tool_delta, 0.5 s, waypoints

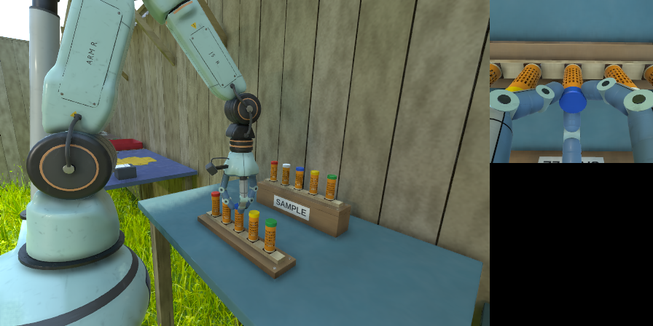R -7 245 556, 0 100 0, -19 0 98, 20, tips 0 -17 146, 17 10 145, -15 10 145. Base. Camera 346, 1 22 97, 100 -2 0

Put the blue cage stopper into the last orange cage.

R500500489500500500509t500494500i505502500m495502500 B500500500
